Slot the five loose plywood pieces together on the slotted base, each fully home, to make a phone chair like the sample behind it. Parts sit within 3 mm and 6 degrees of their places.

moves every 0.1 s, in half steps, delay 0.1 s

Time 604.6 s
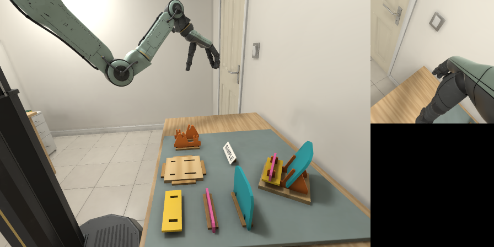C524 R524525473500600500596500527115t519487648i527625649m505626650r484626645e439520425

hold
R500494500
R500480500e500482500
R500464500e500464500
R500452500e502456501
R498454499e504458502
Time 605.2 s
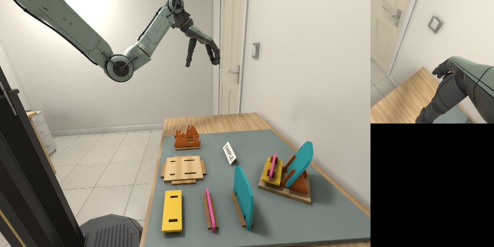C524 R524519473500600500596500527115t519487648i527625649m505626650r484626645e439516425

R500460500e500462500
R500474500e495466497
hold
hold
R500502500
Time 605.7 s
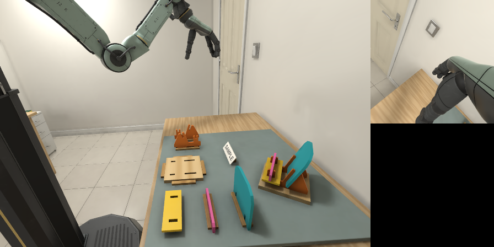C524 R524512473500600500596500527115t519487648i527625649m505626650r484626645e439507425

hold
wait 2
Ri501500500r500494501
Ri502500500m501500500r500468498
Ri503500500m502500500r501430472
Rm503500500r503432442
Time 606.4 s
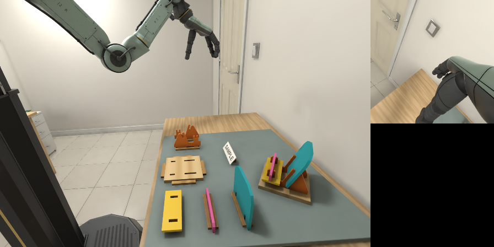C524 R524512473500600500596500527115t519487648i528625649m505626650r484615646e439507425

Rr506463442
Rr502493466
Rr500499490
Rr500499495
R499500497500502500500t500503501i500495501m500497500
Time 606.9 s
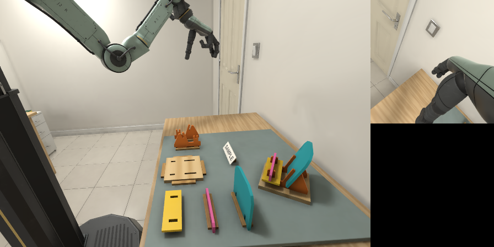C524 R524512473500600500596500527115t519487647i530625649m508626650r487549584e439507425

R496504489500508500500t500506501i500491501m500494500
R491512478500516500500t500509501i500489500m500491500
R484522461502526501500t500510500i500490500m500490500
R478528446502538501500t500510500i500490500m500489500
R476534436503546499500t500510500i500490500m500489500
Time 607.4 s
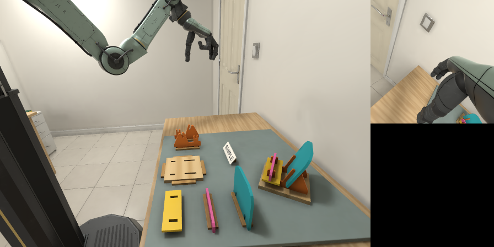C524 R522514468500600501599500516099t520497649i530612650m508616650r486548580e435510423

R473536433503550499500t500510500i500489500m500489500
R472538430502550501500t500511500i500490500m500489500
R472538430502550501500t500511500i500489500m500489500
R472540430500550500500t500511500i500489500m500489500
R473538428500552500500t500510500i500489500m500489500
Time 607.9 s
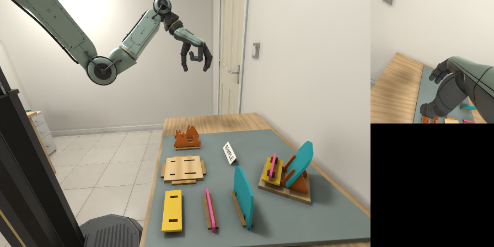C524 R515524450501600504595500470065t520513649i530596650m508599650r486548580e425517416

R472538427500552500500t500509500i500489500m500489500
R472538430500552500500t500509500i500495500m500489500
R472538430500550500500t500510500i500496500m500495500
R472542430501550498500t500499500m500499500
R472546430501552498500t500507499i500493499m500495499r500500498
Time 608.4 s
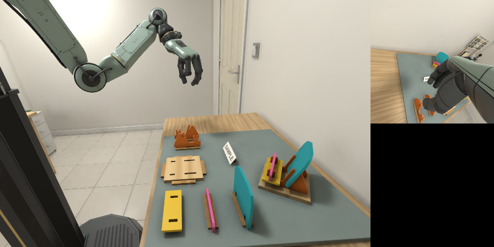C524 R508535430504600505570500429036t520528649i530583650m508582650r486548580e417521410

R472552430500552500500t500501500i500499500m500498500r500500499
R472564430500550500500t500505499i500498499m500498499
R473574433501548498500t500501500i500503500m500501500r500500501
R474576440499544497500
R480564452498536499500
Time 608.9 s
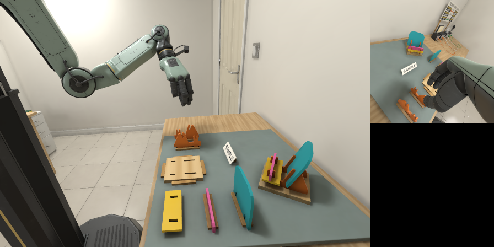C524 R501551411508600504529501404029t520532648i530579649m508580649r486548579e410524403

R488544467500526500500
R492526480500514500500
hold
hold
hold
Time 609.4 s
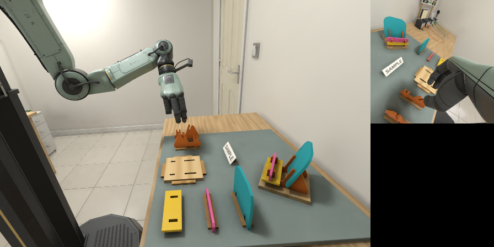C524 R497562403509600502509501400030t520532648i530581650m508580649r486548580e407525401

R500500500
R502504501499502502500t500502500i500498500m500498500
R503514499500504504500t500503500i500499500m500499500
R504528500498506508500t500499500i500501500m500500501
R506548501498508513500t499500500i501500500m500500501
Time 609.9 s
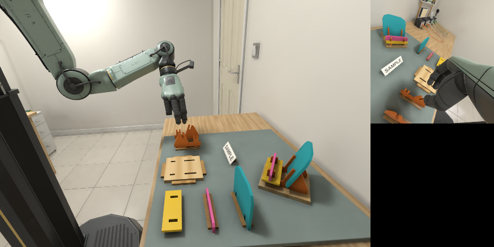C524 R498564403507600501507501400027t520534648i530580650m508579649r486548580e408525401

R506562501498508513500t500508498i500496499m500496499r500500498
R504570500t500501500i500498500m500499499r501500500
R502572501501502503500t501503500m500498499r500500499
R498570499t500496501m500502501r500500501
R498558499
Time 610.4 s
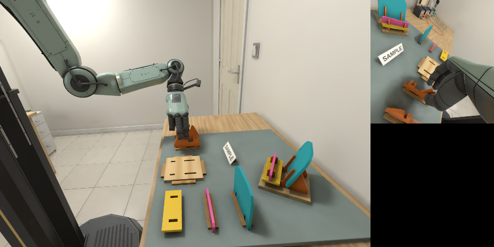C524 R498582403499600500502500400023t520536648i531579650m508578649r487548579e413523403

R500540500
R500522500
R500508500
hold
hold
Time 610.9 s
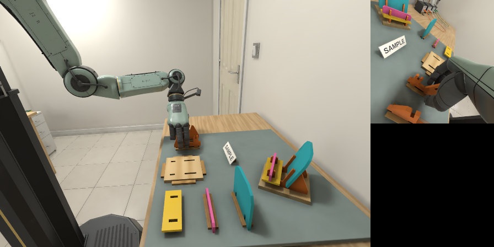C524 R498590403499600500502500400026t519534648i531579650m508579650r487548580e414523403

Rt500502500i500498500m500497500
Rt500505500i500496500m500495500
Rm500494499
Rt500504500i500496500m500494499
Rt500503500i500496500m500495500
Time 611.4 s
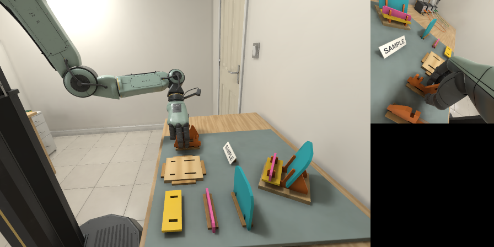C524 R498590403500600500502500400017t520538648i531575650m508574650r487548580e414523403

Rt500503500i500496500m500496500
Rt500503500i500496500m500496500
Rt500504500i500496500m500495500
Rt500504500i500496500
Rt500504500i500495500m500495500
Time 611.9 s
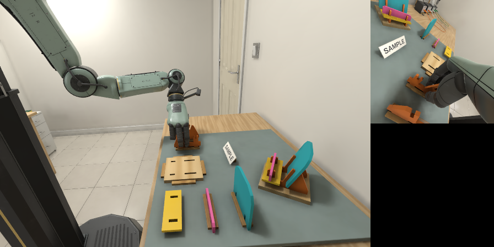C524 R498590403500600500502500400006t520543649i531569650m508567650r487548580e414523403

Rt500499500i500495500m500501500
Ri500495500m500501500
Rt500507498i499499499m500496498
Rt501515496i499497498m499493497r500500497
Rt502521493i498494497m499491496r500500496
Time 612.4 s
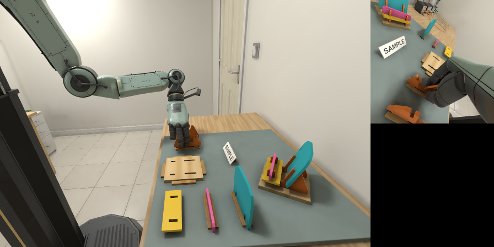C524 R498590403500600500502500400003t520543649i531565650m508565650r487548579e414523403

Rt502518494i498492497m499491496
R500494500r500500497
R500482500r500500497
R500472500500498500500r500500497
R501470498498492499500r500501497
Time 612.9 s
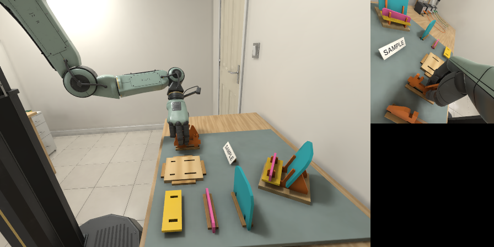C524 R498587403500600500502500400001t520545648i530565650m508565650r487548574e413523403

R500476496498480499500i499492497r500501497
R500488491497462501500
R501496485496450500500r500501497
R502500483496442498500
R502500483497436496500
